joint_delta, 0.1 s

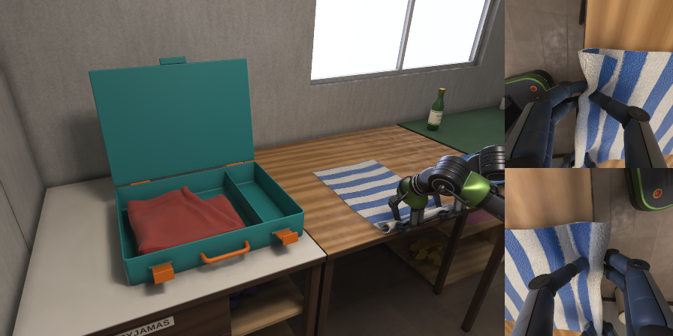R joints -49 25 81 -43 -84 -117, 525 154 17, 14 -4 -99, -94 30 -14, 5, tips 0 -10 142, 12 13 145, -12 13 145. L joints 17 8 106 27 -73 147, 576 313 18, 13 -5 -99, 94 -30 14, 2, tips 0 8 140, 12 -11 143, -12 -10 143. Torso joints 554. Base. Camera 252 1156 620, 68 -58 -46, -65 -76 -1

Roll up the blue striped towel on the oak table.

R539532480601467452517t500489504i500507502m500507502 L472555458429416541498t500500502i500502501m500502501 B500500500
